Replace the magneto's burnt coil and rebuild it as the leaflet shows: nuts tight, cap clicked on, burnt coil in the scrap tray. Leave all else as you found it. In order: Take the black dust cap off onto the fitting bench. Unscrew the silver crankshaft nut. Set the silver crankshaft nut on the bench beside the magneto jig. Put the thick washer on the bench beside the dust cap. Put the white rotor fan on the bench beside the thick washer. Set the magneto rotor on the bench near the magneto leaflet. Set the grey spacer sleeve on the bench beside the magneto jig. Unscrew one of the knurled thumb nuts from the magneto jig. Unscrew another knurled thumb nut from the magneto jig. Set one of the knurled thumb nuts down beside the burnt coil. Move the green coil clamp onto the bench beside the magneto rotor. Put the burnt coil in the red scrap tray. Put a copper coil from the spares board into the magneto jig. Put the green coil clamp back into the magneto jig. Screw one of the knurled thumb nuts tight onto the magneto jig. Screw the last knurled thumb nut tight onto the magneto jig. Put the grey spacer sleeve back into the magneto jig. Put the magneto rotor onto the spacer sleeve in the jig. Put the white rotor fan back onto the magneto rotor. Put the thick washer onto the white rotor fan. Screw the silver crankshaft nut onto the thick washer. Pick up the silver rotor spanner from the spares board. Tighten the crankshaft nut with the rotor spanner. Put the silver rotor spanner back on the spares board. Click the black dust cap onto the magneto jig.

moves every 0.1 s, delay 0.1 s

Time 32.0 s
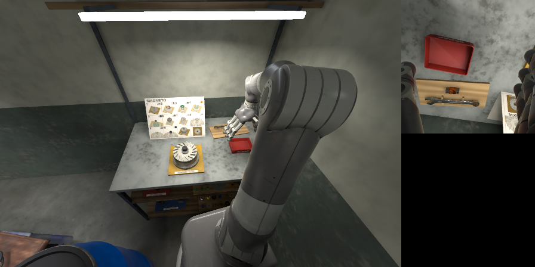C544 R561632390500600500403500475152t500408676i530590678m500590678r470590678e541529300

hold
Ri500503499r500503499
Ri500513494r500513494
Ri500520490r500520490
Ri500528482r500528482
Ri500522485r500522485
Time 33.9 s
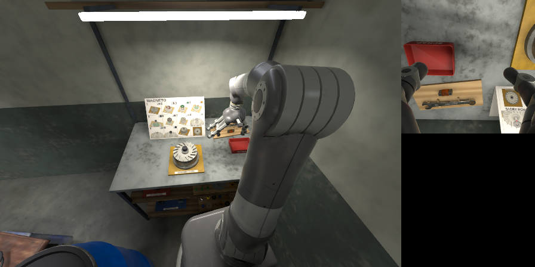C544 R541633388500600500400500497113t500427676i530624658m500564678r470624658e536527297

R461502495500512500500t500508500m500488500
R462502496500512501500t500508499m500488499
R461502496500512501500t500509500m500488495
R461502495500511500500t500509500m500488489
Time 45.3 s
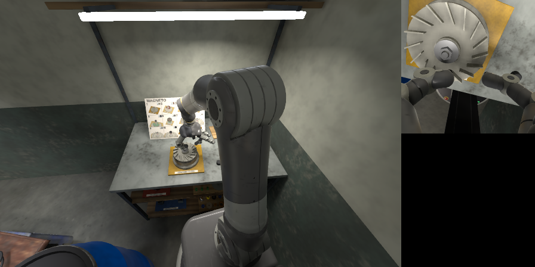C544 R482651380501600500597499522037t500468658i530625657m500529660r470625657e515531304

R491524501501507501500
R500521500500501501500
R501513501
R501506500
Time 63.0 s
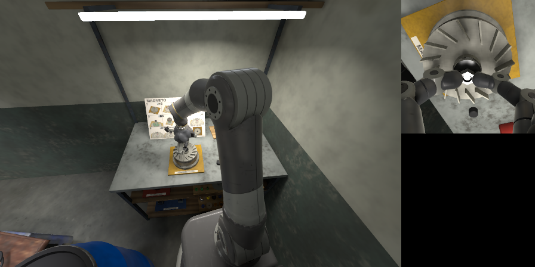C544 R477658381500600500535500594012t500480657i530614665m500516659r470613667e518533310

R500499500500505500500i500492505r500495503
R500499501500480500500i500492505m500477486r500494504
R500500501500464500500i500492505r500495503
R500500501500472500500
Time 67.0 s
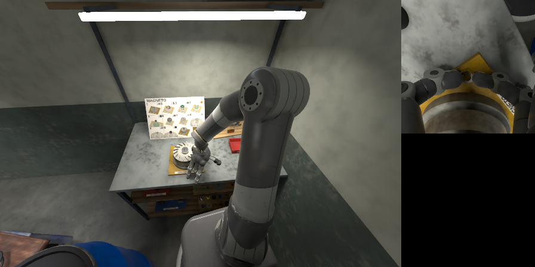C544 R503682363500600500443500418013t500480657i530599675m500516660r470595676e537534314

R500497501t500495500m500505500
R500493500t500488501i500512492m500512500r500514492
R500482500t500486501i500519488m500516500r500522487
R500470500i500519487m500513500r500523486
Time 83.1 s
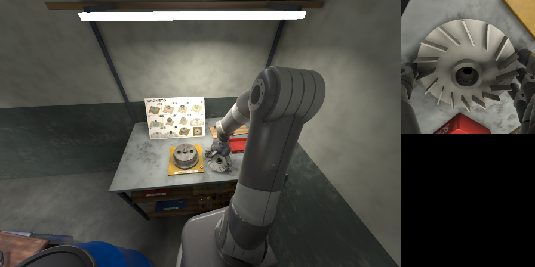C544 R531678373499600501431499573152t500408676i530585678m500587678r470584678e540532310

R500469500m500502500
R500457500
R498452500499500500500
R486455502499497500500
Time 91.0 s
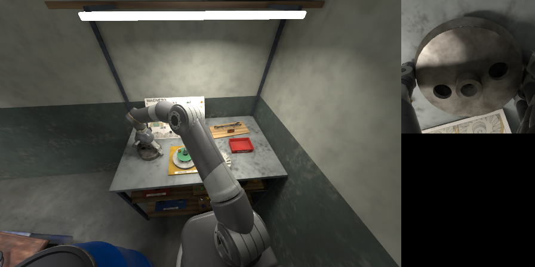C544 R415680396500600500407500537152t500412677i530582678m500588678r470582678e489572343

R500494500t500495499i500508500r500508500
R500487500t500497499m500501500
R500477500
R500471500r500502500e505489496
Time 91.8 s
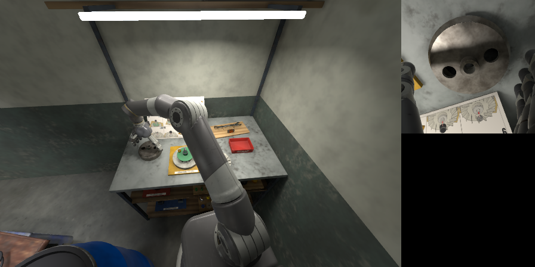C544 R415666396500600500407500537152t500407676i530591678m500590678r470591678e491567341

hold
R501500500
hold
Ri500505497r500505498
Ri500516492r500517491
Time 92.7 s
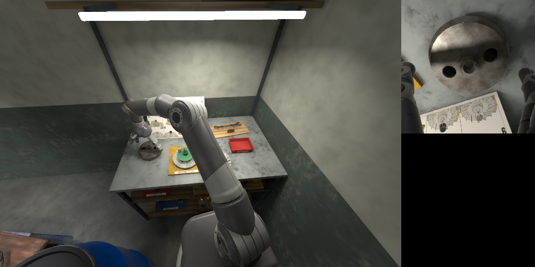C544 R415667396500600500407500537152t500407676i530614665m500590678r470617663e491567341

Ri500510491
hold
R500499500t500504500m500496500
R500495500t500512500i500502499m500488500
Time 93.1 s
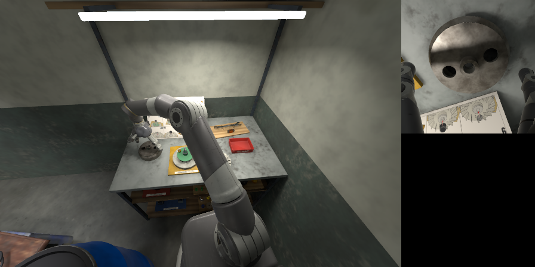C544 R415667396500600500407500537152t500408676i530624657m500589678r470625657e491567341

R500490500t500512500
R500483500501500501500t500510499m500490499
R501476500t500508499m500490499
R507471498500503501500t500507500m500489500
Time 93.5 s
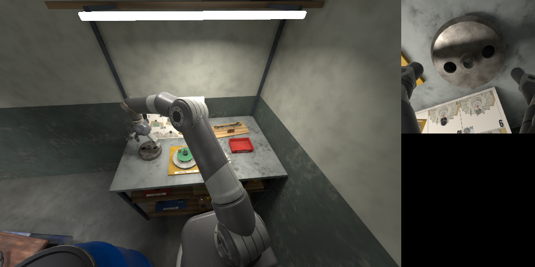C544 R415659396499600501407499537130t500421676i530625657m500575678r470625657e493563339

R514472497500507501500t500507500m500488500
R525481495500512501500t500507500m500488500
R533490492500516500500t500507500m500488500
R536496491500518500500t500507500m500488500
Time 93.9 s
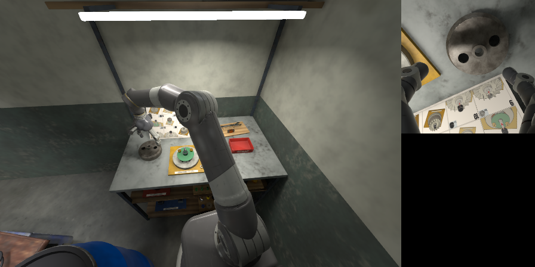C544 R425651394498600502415497553108t500429676i530625657m500560678r470625657e501553333

R536497491500518500500t500508500m500488500
R537498492499518500500t500509500m500488498
R537498492499518500500t500509500m500488493
R536498492499518499500t500510499m500488487
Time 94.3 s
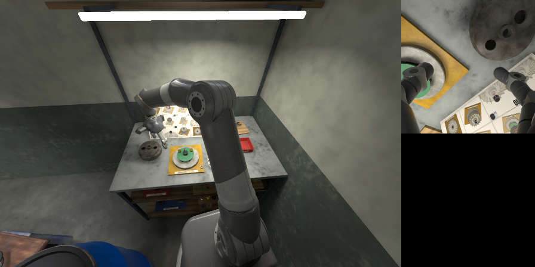C544 R442650390498600502434497575084t500438676i530625657m500546676r470625657e510543326

R536498491499518499500t500510499m500487484
R536498491500518500500t500510500m500490489
R536498491500518500500t500509498m500497494
R536498491499518499500t500512491m500498498
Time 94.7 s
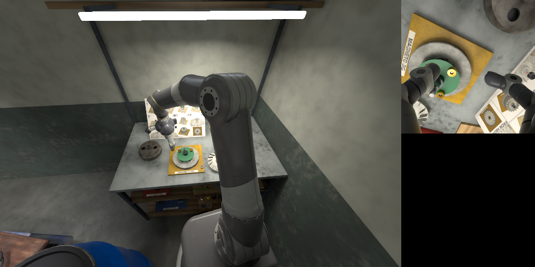C544 R458649386498600503457497590061t500448676i530625657m500532661r470625657e517536317

R536499492499518499500t500512487
R536500492500518500500t500512484
R534504492500517500500t500510492m500499500
R524517494499512500500t500502502i500498501m500494499r500497502e508498498
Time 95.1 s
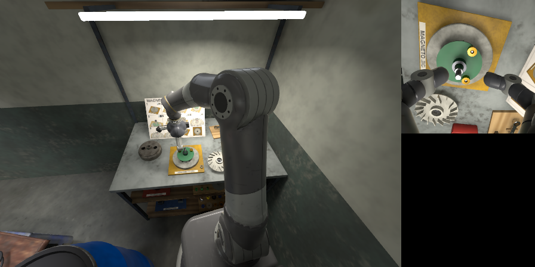C544 R473650382499600503484497599045t500464660i530625657m500532660r470625657e522532309

R514529497499507499500t500498502i500499500m500499500r500500499e503504510
R507533499t500500497i500501499r500501499e498507515
R501531499t500502495e497508516
R500525500t500503496i500501499
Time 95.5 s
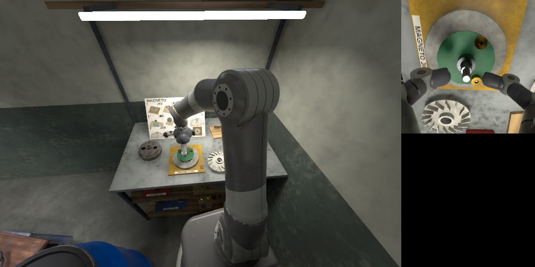C544 R477663381500600502490498599042t500464659i530625656m500530660r470625656e522534314

R500519500t500501500i500498502m500497499r500498502
R500514500t500501499i500499500m500501500r500499501
R500510500t500501500
R500506500i500501499
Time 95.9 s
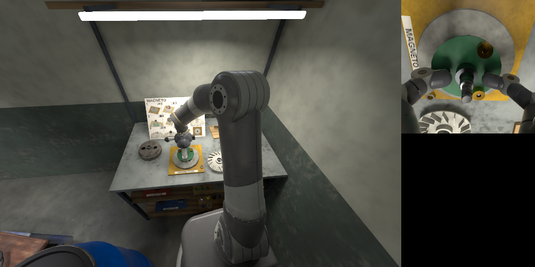C544 R477670381500600502490498599041t500466658i530623658m500530660r470624657e521537318

hold
Ri500501500
hold
hold
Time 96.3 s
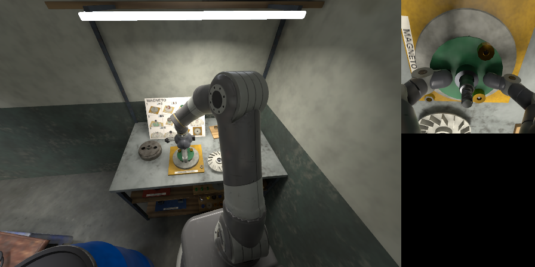C544 R477670381500600502490498599041t500466658i530626656m500531660r470624657e521537318

Rt500506500m500495501
hold
Rm500495500
Rt500504500m500495500
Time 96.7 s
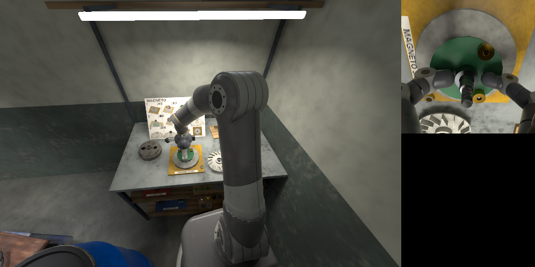C544 R477670381500600502490498599032t500471658i530625657m500527660r470624657e521537318

Rt500498500m500494500
hold
Rt500500499m500498499
Rt500505498i500497502m500495497r500496503
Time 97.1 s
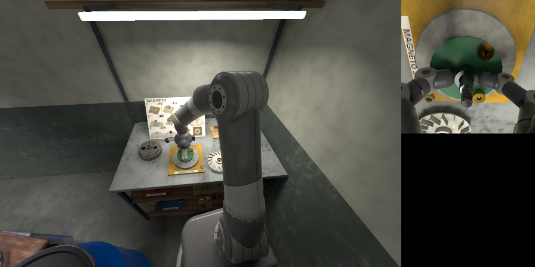C544 R477670381500600502490498599030t500469658i530625657m500523661r470624657e521537318

Rt500508497i500493506m500491495r500493506
Rt500509496i500492507m500489494r500493506
R500494500t500509497i500492506m500488495r500492506
R500484500i500492506r500492506
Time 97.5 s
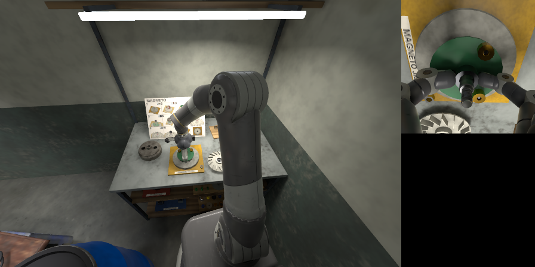C544 R477670381500600502490498599026t500472657i530617663m500522659r470617663e521536318

R500470500i500492506r500492506
R500458500i500492505r500492505
R496457495500495500500i500492505r500492505
R488466486500487500500m500487494r500492505
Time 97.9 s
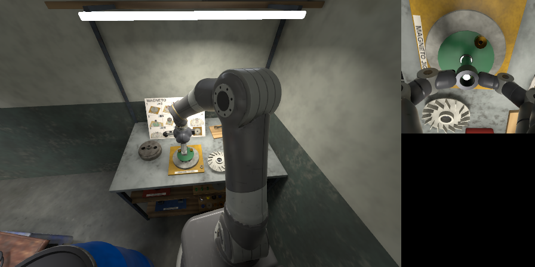C544 R477654380499600503487497599026t500473658i530607670m500522660r470607670e523532308

R479484478500478500500i500493504r500492505
R473503472499472500500i500494503r500492504
R470514469499469499500i500494503r500496502
R470517468500468500500i500496502r500497501
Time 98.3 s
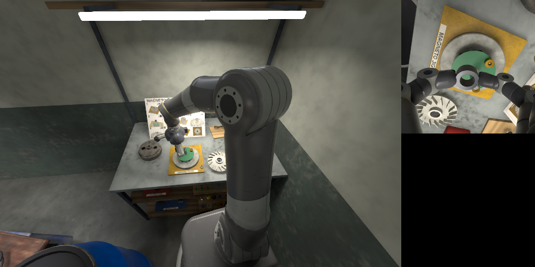C544 R465652368499600502449498586026t500473658i530600674m500522660r470598675e521530304

R474522472500472500500i500496502r500497501
R481531480500479500500
R488540488500488501500
R495546495500495501500
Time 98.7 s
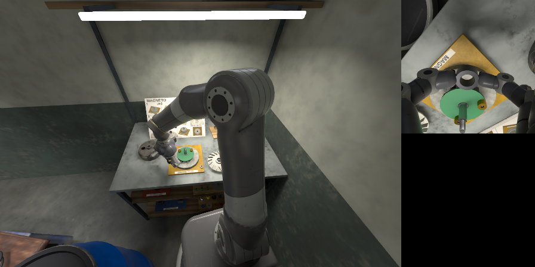C544 R457664360499600502424498565026t500473658i530597676m500522660r470596676e518532308

R499542499
R501533500
R501521500
R501512500
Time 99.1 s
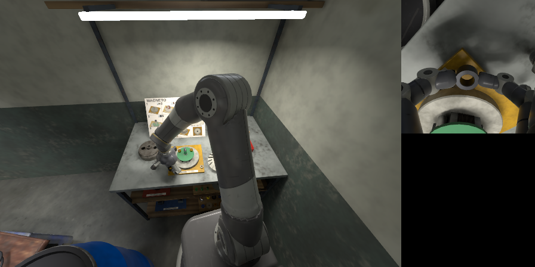C544 R456681359498600502423497563026t500473658i530596676m500522660r470595676e512539320

R501506500
R501503500
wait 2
R500500500t500505498i500499500m500490496r500499500
Rt500502500m500496499r500499500
R500499500t500499500i500501500m500501500r500501500
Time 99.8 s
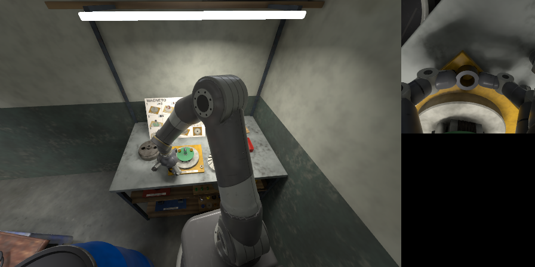C544 R456683359498600502423497564026t500473657i530595676m500523660r470594676e512540320

R500498500t500498500i500501500m500502500r500501500
R500496500t500497499m500503499
R500490501t500496500m500503500
R500478501499500499500m500503500
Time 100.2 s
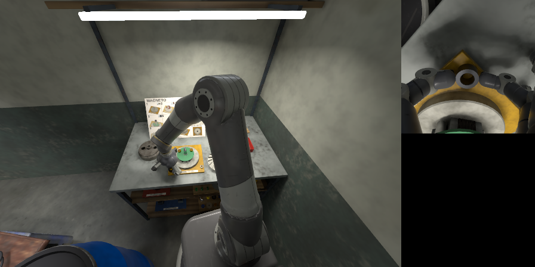C544 R456680359498600502423497564032t500470657i530597676m500526660r470596676e513538319

R500465500t500499500i500509495m500503500r500509495
R500455500i500516491r500517491
R502450501499502499500i500520487r500517490
R510454509498510499500i500518487r500516489
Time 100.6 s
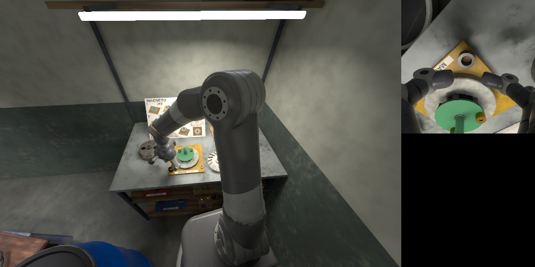C544 R457662359499600501424498564036t500469657i530610668m500528660r470610669e518532308

R519463519499521499500i500512491r500513490
R530477528499531499500i500509493r500511491
R537489535499538499500r500507494
R539495538499540500500i500502498r500504497
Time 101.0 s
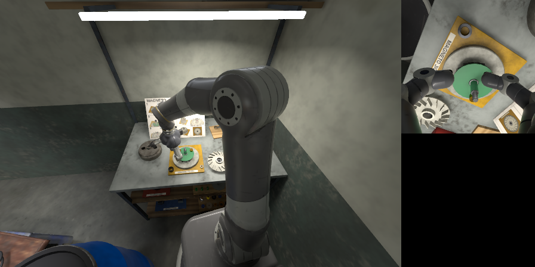C544 R469650371500600500459500591037t500469657i530624658m500529660r470623658e522530304

R539497537500540500500e509503512
R537503534500538500500
R532513531500533500500i500503497
R519530519500520499500
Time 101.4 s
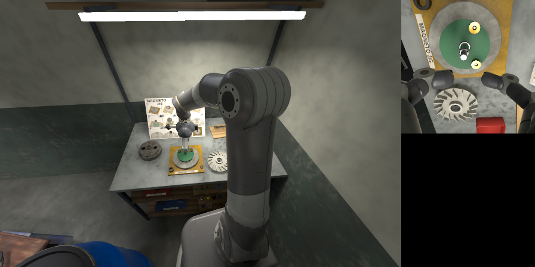C544 R485652386499600499516501599036t500469657i530622660m500529660r470625657e524533311

R507542506501507499500
R501539500
R499528499
R499517499
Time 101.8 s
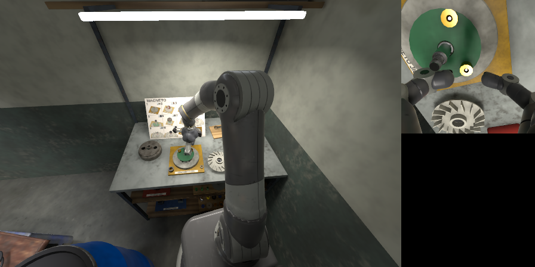C544 R487668387500600500522500597037t500469657i530622659m500529660r470625657e523537320

R499509499
R500504500
hold
hold
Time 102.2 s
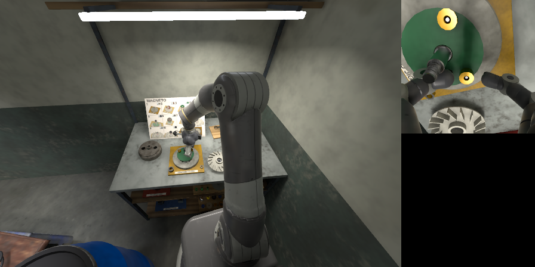C544 R487671387500600500522500598037t500469657i530622659m500529660r470625657e523538321

hold
Rt500505500i500502498m500495500
hold
Rm500495500
Rt500503500i500503497m500495500
Rm500495500
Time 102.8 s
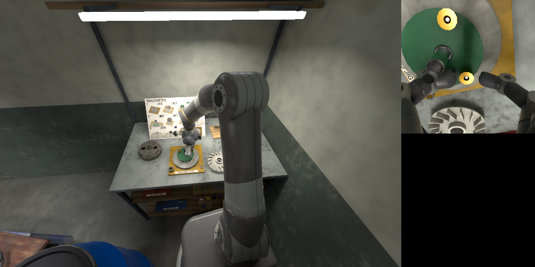C544 R487671387500600500522500598028t500473657i530621660m500524660r470625657e523538321

Rt500503500m500495500
Rt500503500m500495500
Rt500504500m500495500
Rt500504500m500495500
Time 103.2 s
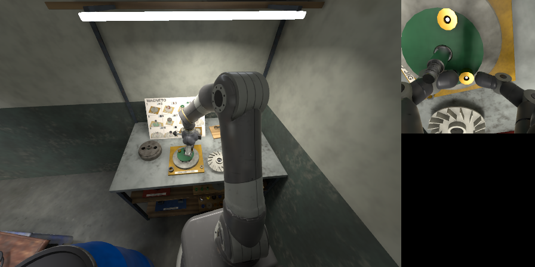C544 R487671387500600500522500598019t500475658i530621660m500518660r470625657e523538321

Rt500499500m500499500
Rt500504498i500502498m500492496r500498502
Rt500509495i500498501m500484491r500495505
Rt500513493i500494504m500479487r500491508
Ri500493505r500491507
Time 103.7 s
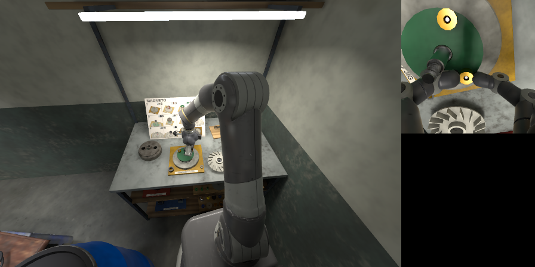C544 R487671387500600500522500598014t500477657i530618663m500515659r470622660e522538321

R500499499500492500500t500514493i500495504m500479487r500492506
R500499499500477500500t500514494i500498501r500492506
R499499500500467500500m500478487r500492505
R500500500500465500500i500500499r500492505
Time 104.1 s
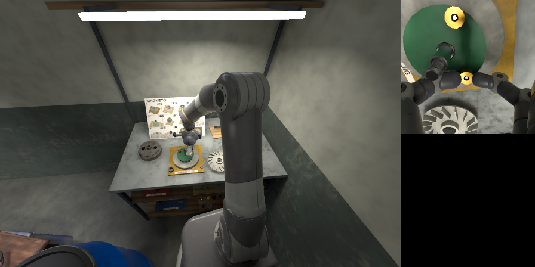C544 R486671387500600500498500600013t500479657i530607671m500515660r470612667e524538322

R500500500500464500500
R500500500500464500500r500493504
R500500500500473500500
R500500500500488500500
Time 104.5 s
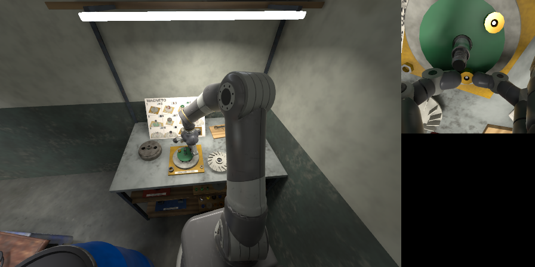C544 R486671387500600500447500585013t500479657i530602674m500516660r470603672e528539323

Ri500505497r500496502
hold
hold
Rt500507497i500501499m500488494r500499500
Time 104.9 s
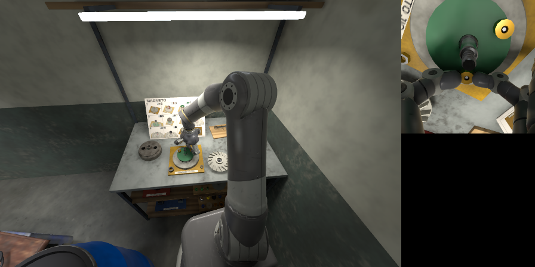C544 R486671387500600500442500582013t500479657i530605672m500516660r470599675e528539323

R499499499t500501500i500497502m500499500r500501499
R494499496t500498500m500501500r500502499
R489500494t500497500m500502500
R485501498t500496499m500503499
